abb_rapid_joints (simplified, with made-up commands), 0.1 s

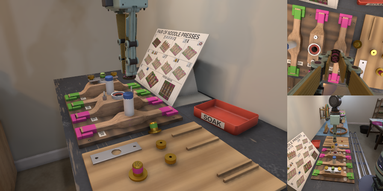R joints 12 28 125 3 28 -17, 612 -121 180, 0 2 -100, 4 -100 -2, 22. Torso joints 146. Camera 398 -697 329, 38 85 -37, 90 -42 -3
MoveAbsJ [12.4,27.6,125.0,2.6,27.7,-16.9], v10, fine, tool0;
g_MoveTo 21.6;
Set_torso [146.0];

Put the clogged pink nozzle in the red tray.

MoveAbsJ [15.7,29.5,121.4,0.3,28.9,-19.3], v300, fine, tool0;
g_MoveTo 13.7;
